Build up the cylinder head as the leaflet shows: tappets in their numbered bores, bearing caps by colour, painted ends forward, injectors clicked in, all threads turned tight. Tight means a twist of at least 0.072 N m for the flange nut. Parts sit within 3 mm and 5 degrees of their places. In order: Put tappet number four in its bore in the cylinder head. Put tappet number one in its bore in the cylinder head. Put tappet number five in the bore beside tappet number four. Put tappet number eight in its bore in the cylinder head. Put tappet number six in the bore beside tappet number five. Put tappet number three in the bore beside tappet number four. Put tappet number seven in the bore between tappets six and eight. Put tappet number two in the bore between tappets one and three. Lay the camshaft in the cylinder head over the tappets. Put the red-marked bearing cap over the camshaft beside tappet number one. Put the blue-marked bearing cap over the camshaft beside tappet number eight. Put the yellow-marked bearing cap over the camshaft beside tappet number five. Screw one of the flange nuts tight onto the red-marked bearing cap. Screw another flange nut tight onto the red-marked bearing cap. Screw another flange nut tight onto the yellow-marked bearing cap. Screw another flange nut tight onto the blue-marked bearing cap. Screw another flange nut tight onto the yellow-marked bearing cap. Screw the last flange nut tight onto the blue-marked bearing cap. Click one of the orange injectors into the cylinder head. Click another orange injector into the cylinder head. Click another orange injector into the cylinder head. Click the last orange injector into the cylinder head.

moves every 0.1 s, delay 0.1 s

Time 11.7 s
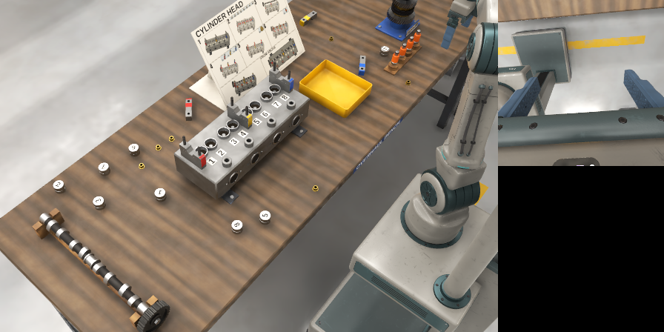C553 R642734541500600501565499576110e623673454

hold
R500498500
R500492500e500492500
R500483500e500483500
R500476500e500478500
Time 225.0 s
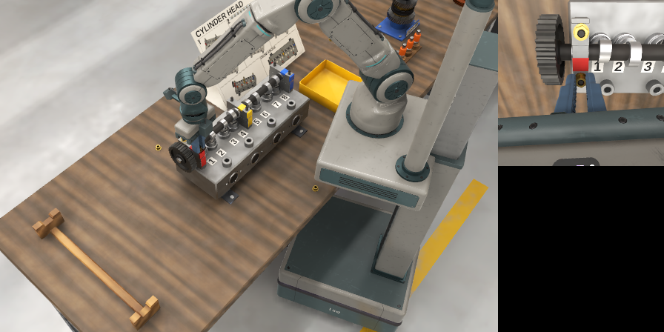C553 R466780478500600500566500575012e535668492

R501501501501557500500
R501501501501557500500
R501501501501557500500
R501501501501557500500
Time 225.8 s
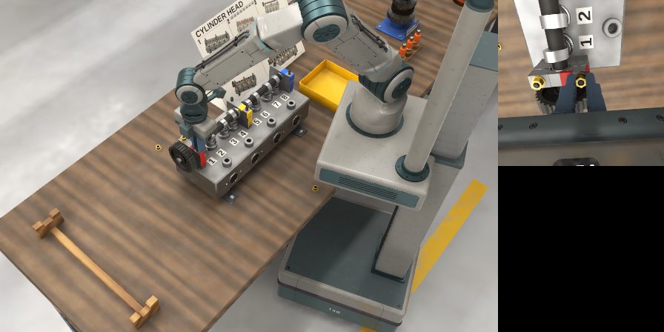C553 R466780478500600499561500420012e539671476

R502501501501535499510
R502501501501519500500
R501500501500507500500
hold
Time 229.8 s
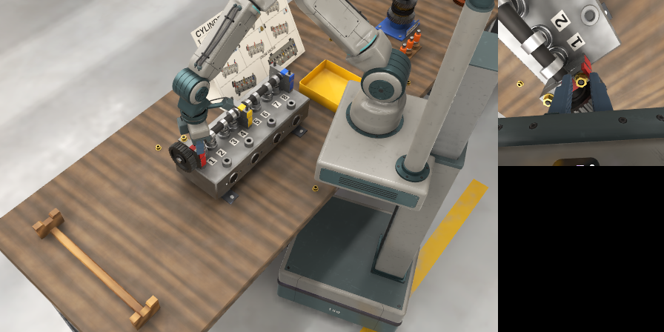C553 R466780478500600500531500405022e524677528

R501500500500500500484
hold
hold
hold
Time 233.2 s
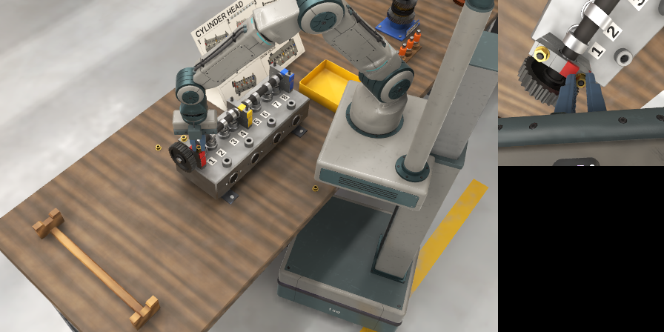C553 R466780478500600500598500481012e537669481

R501501500501557500500
R501501500501556500500
R501501501501547500500
R501501501501535500510
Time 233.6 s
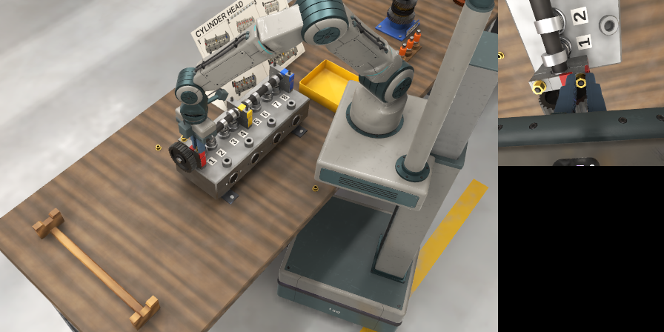C553 R466780478500600500553500415012e539671474

R501501501500519499500
R501501501500507499500
hold
R500499499501497501500
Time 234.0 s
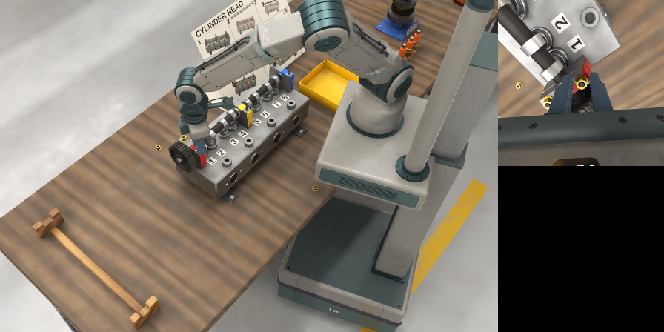C553 R466780478501600499531499405022e539672473

R500499499500487501500
R500500500500474500500
R500500502500459499500
R500500501499449500500
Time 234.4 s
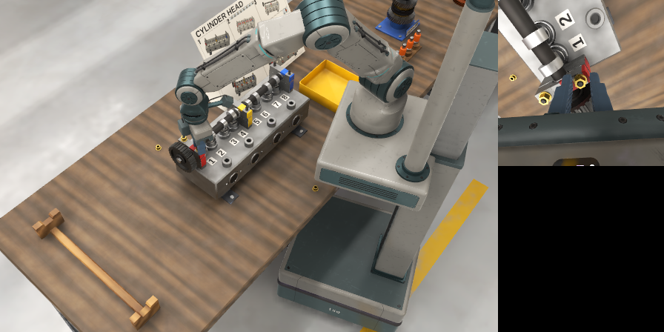C553 R466780478500600500555500416022e538671476

R500500500499444500500
R500499500499443500500
R499500500500443500500
R499500500500443500500
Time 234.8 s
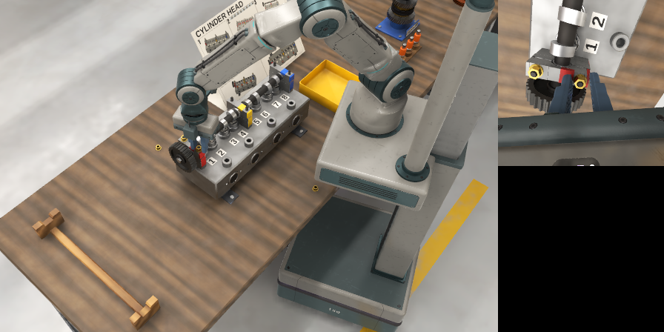C553 R466780478500600500596500472022e537669482

R500500500499443500500
R500499500499443499500
R500499500500443499500
R500500500500443500500
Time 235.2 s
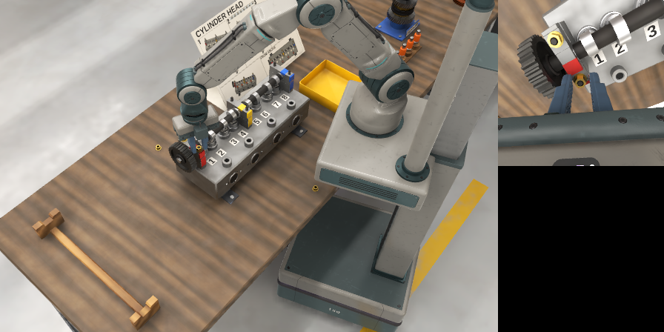C553 R466780478500600500585500552022e535668489

R500500500499443500500
R500500500499443500500
R500500500499443500500
R500500500500443500500
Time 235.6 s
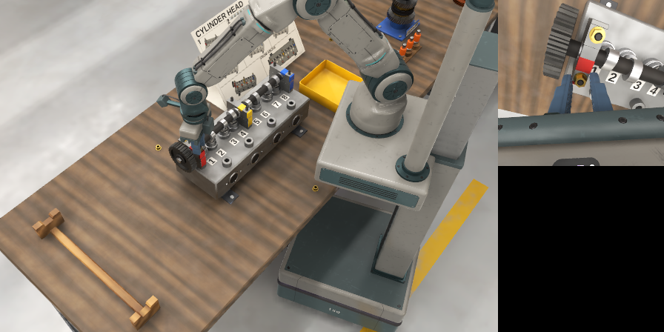C553 R466780478500600500509500600022e533668498

R500500500500443499500
R500500500500443499500
R500500500500443500500
R500500500499443500500
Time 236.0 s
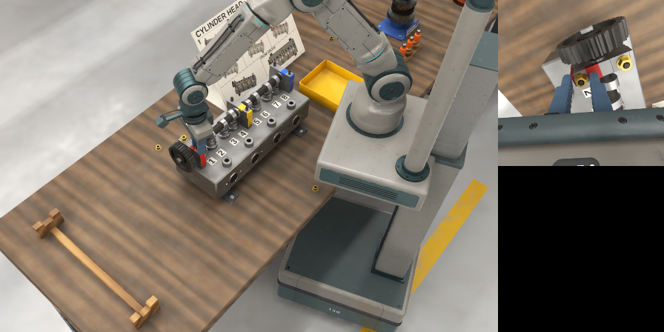C553 R466780478500600500440500580022e532669503

R501500500499443500500
R500500500500443500500
R501500500500443500500
R500500500500443500500
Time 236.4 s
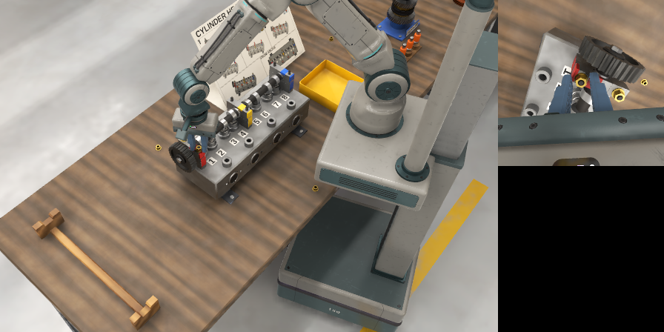C553 R466780477500600500400500499022e529670512

R500500501499443500500
R500499500499443499500
R501500500500443499500
R500500500500443500500
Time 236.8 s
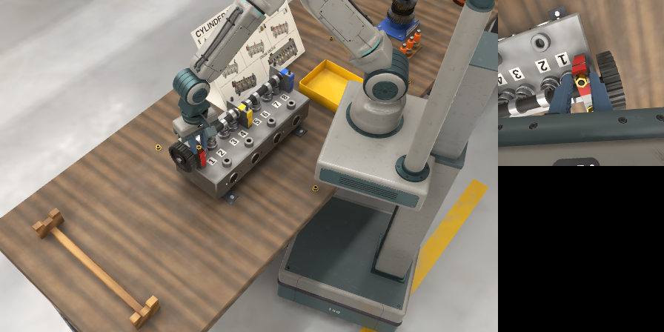C553 R466780478500600500433500426022e527673520

R500500501500443500500
R500500501499445500500
R500500500499453500500
R500500500500465500500
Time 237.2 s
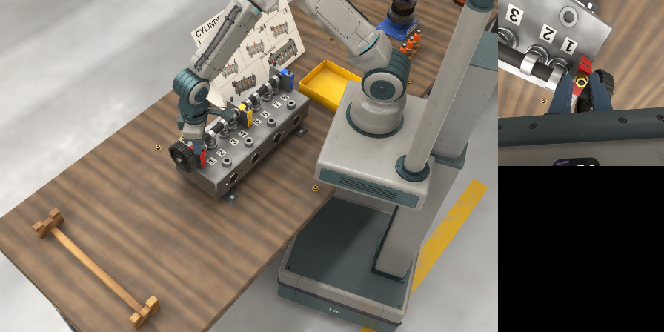C553 R466780478500600500507500400022e524677527

R500500500500481500500
R500500500500493500500
hold
R500500500500500500484
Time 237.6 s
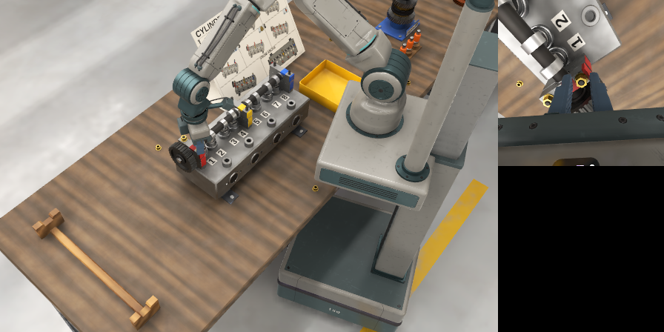C553 R466780478500600500532500405022e524678529

hold
hold
hold
hold
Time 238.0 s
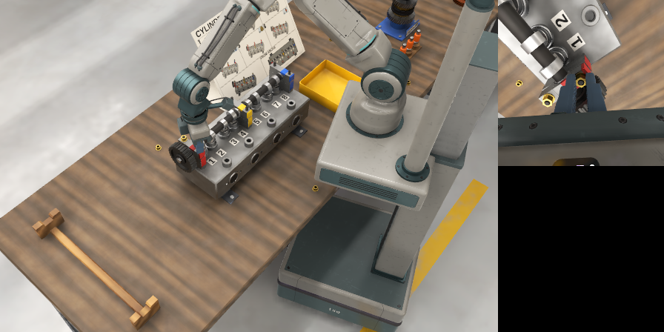C553 R466780478500600500532500405012e524678529

hold
R500500500500513500500
R501500500500526500500
R501500500500540500500
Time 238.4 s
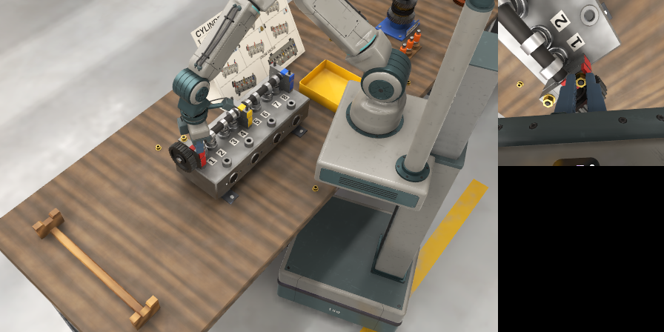C553 R466780478500600500525500403012e524678528

R501500500500549500500
R501500500501554500500
R501500500501555500500
R501500500501555500500
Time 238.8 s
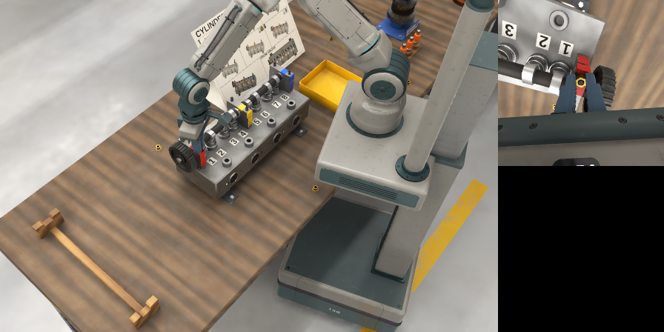C553 R466780478500600499460500408012e526674522

R501500500501555500500
R501500500501555500500
R501500500501555500500
R500500500500555500500
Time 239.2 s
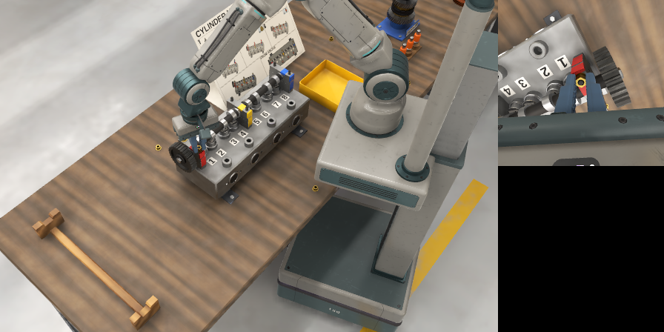C553 R466780478500600500406500465012e529671514

R500500500500555500500
R500500500501554500500
R500500500501554500500
R500500500500555500500
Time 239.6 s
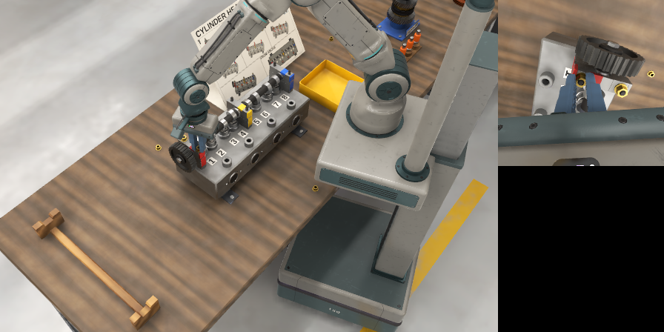C553 R466780478500600500414500551012e531669505

R500500500500555500500
R500500500500555500500
R500500500501555500500
R501501501501555500500
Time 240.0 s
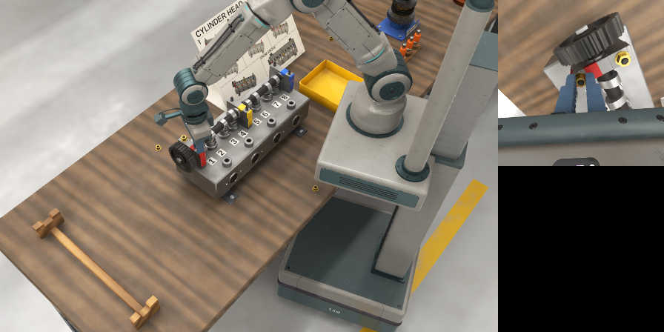C553 R466780478500600500477500597012e533668499

R501501501501555500500
R501501501501555500500
R501501501501555500500
R501501501501555500500
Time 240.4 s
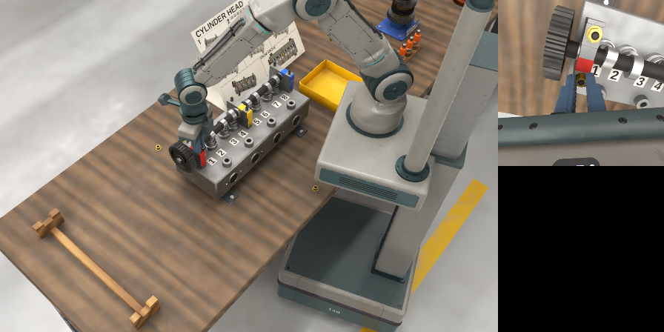C553 R466780478500600500545500589012e534668494

R501501501501555500500
R501501501501555500500
R501501501501555500500
R501501501501555500500e505503479
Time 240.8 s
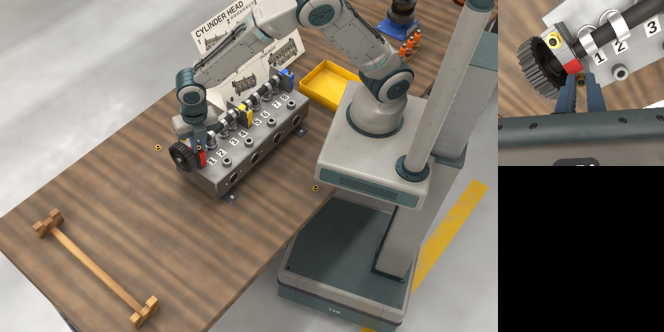C553 R466780478500600500596500529012e536668487

R501501501501554500500
R502501501501554500500
R502501501501554500500
R502501501501550499500
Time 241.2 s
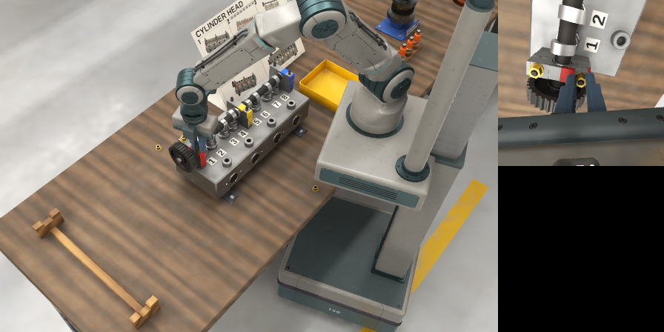C553 R466780478500600499588500452012e538670479

R502501501501544499500
R502501501501536499500
R502501501501530500500
R502501501501524500500
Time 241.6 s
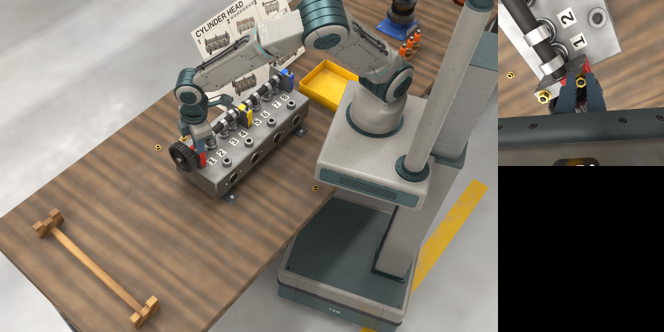C553 R466780478500600499536500407012e539672472

R502501501501519499500
R502501501500513499500
R502501501500507499500
R502501501500503500500
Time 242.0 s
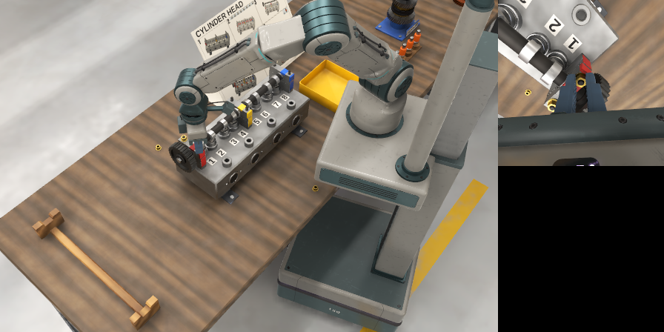C553 R466780478500600500514500401012e539673471

hold
hold
R500500500500500500500
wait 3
R500500500500500500511
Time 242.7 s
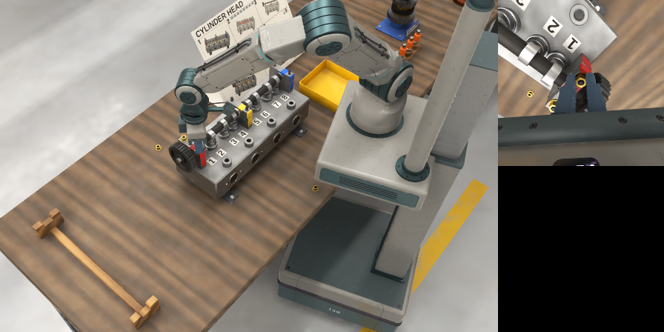C553 R466780478499600500511500401012e540673470

hold
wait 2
R501499501
R501494501500500499500
R501487501
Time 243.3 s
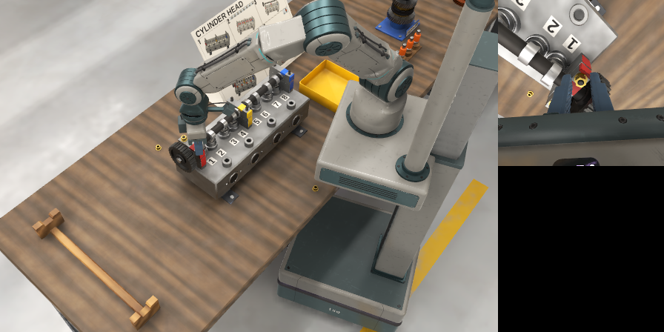C553 R466780478499600500511500401023e540672471

R499474502500494500500
R497462504500485500500
R492462509500475500500
R487472513500467500503
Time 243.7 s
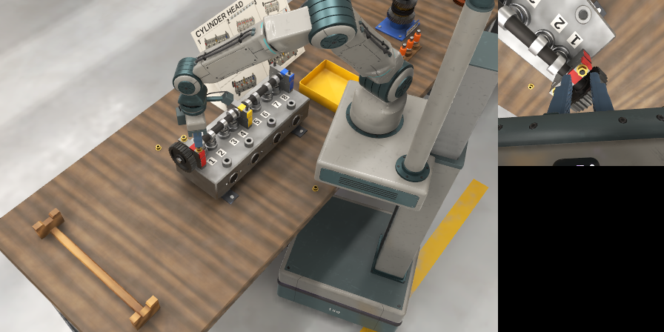C553 R465768479500600500526500403023e543668475

R482486516500463499500
R481498519500462499504
R480510520499462500500
R480516520499462500500
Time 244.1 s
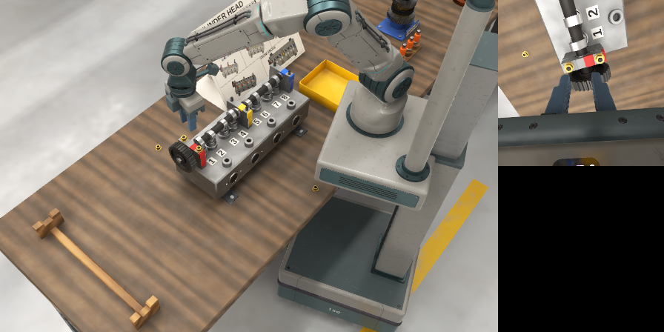C553 R458763486500600500571500430027e537669483

R479521520499462500500
R479525521500462500500
R479529522500463500500
R479531521499462501500
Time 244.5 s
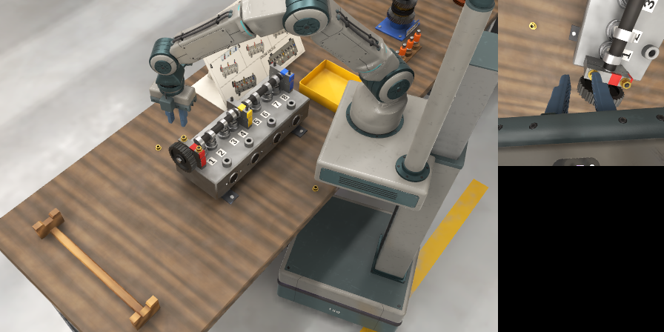C553 R451771494501600500596499471027e529674488

R479534521499462501500
R479535521499462500500
R479537521500462500500
R479538521500462500500
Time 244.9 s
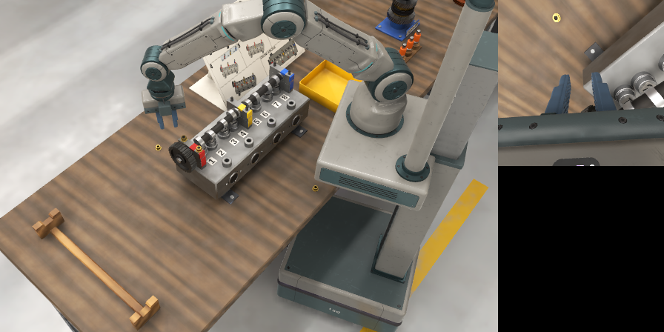C553 R442785503500600500597500526027e518683496

R480539520499462500500
R480540519499462501500
R481540518499463501500
R483539516500464501500
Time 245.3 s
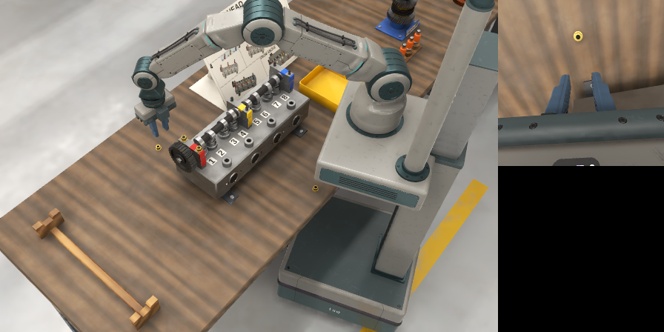C553 R432804512500600500563500577027e506701508

R487533513500468500500
R492526509500473500500
R496518505500483501500
R499512501500493501500
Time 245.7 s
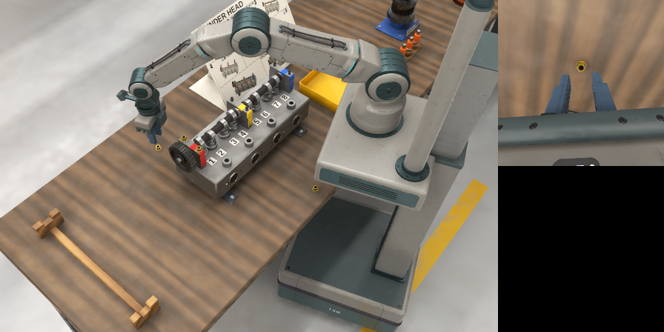C553 R428816517501600500528500596027e502711513

R500507500
hold
hold
hold
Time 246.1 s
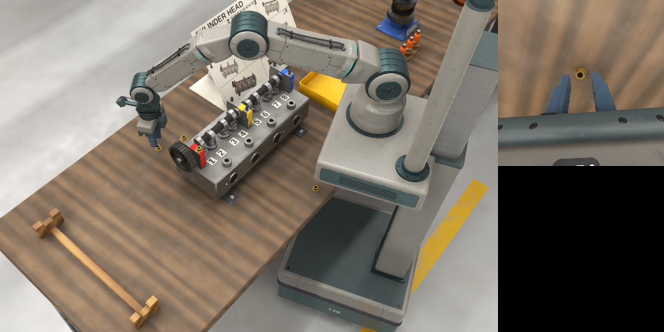C553 R427820518500600500522500598027e501713514

hold
R501500500500497500500
R501500500500494500500
R501502499500489500500
R501506499500486500500
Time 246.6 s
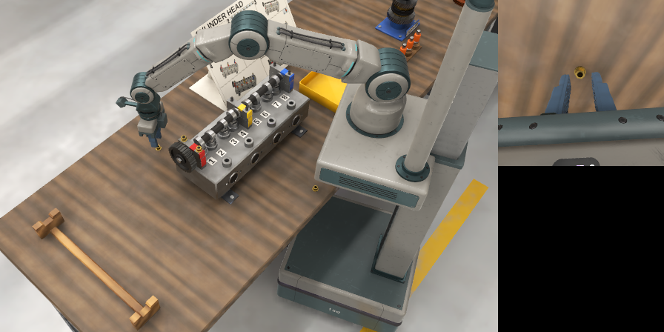C553 R427820517500600500516500599027e501713514

R501512499500488500500
R501516499500492500500
R501514499500496500500
R500510500
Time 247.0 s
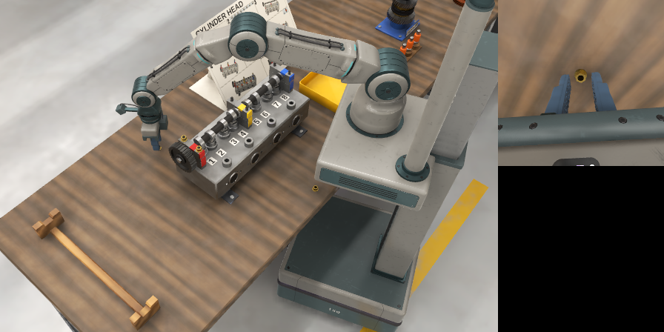C553 R428824517500600500502500600027e500715515

R500504500
R500502500
hold
R500500500500500500479
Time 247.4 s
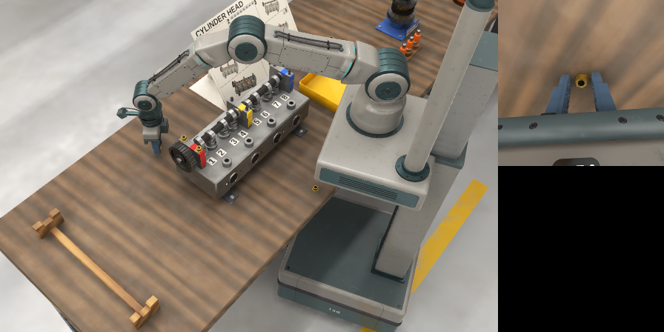C553 R428827517500600500500500600027e500717515

hold
hold
hold
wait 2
R501492500500498500500
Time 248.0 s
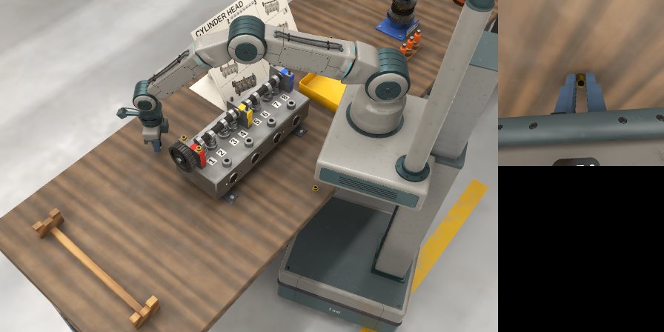C553 R428827517500600500500500600012e500717515

R502483500500495500500
R507469501499484500500
R513460503499472499500
R519456504500464499500
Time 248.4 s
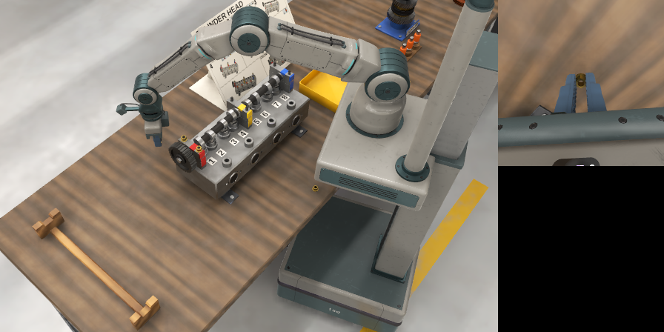C553 R431815517500600500478500598012e504707518

R524460504500461500500
R528465504500461500500
R529469505500461500500
R530472504500460499500
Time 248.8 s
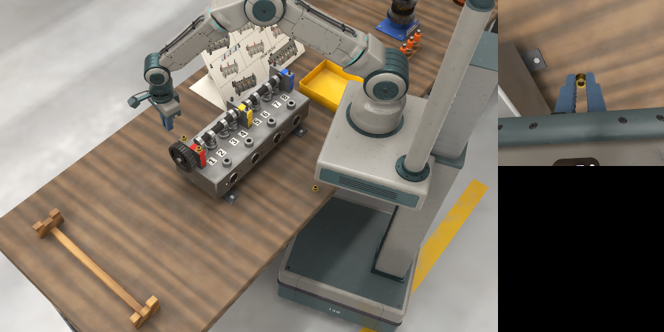C553 R440802519499600500434500575012e511694522

R531473504500460499500
R531475505500460499500
R531476505499460499500
R531478505499460499500
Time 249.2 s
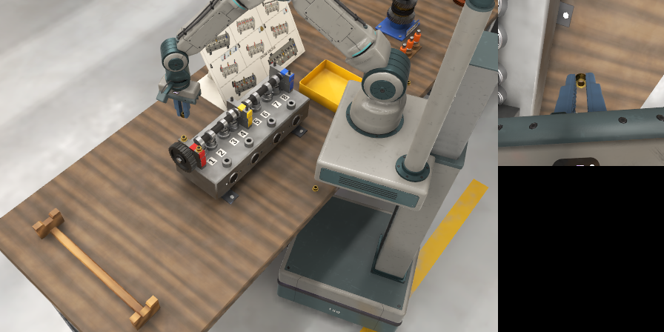C553 R455789521500600500402500519012e524678531

R531479505500460500500
R531480504500460500500
R531481504500460500500
R531482505499460499500
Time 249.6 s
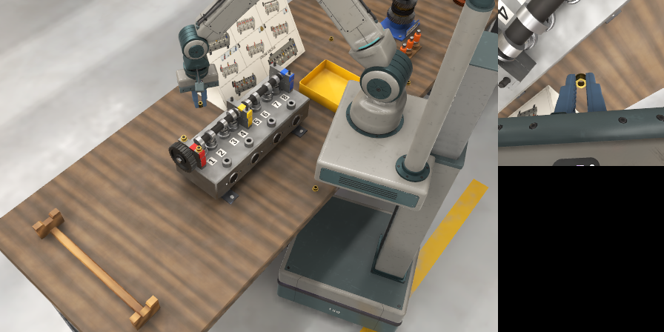C553 R466782522500600500405500468012e534671535

R531483505499460499500
R529485504500460500500
R528487504500460500500
R527489504500461499500
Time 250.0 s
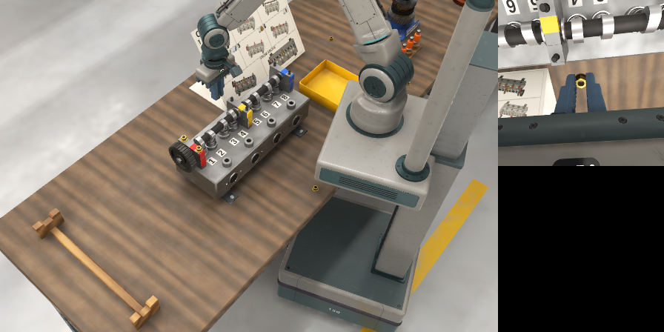C553 R479775524499600500438500421012e546664539

R524491504500462499500
R517496502499468499500
R510502501499475499500
R504507501500486500500
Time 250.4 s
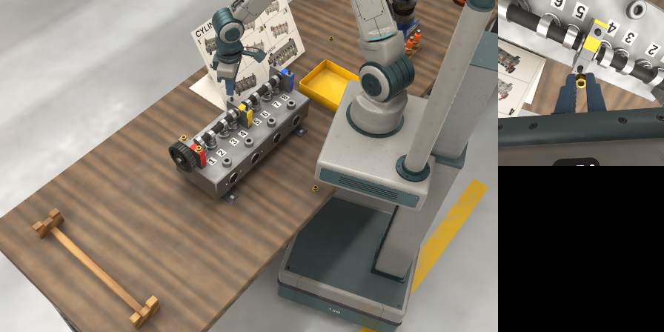C553 R488772525500600500484500401012e555660542

R501510500
R500507499
hold
hold
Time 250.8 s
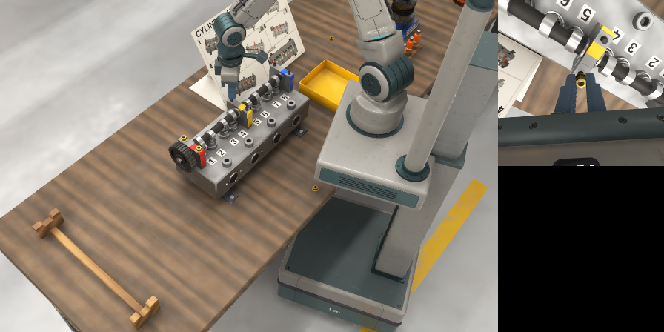C553 R488775525500600500492500400012e554661544

hold
hold
R498501501
R498503501
R499505501
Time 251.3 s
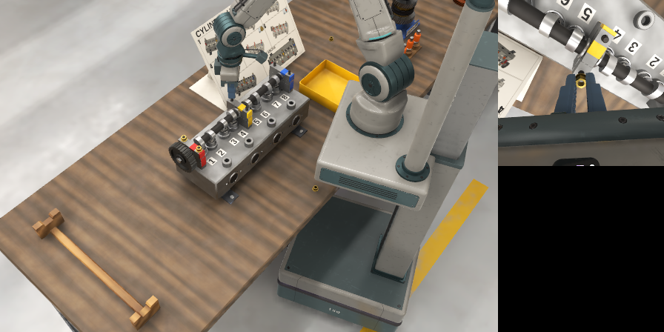C553 R488776525500600500492500400012e554662544

R500506500
R500506499
R500506499
R500506500
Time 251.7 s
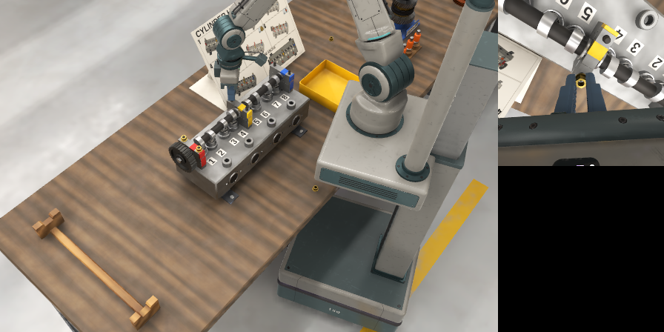C553 R488778525500600500492500400012e552663545

R500506500
R500505500
hold
R499500500
hold
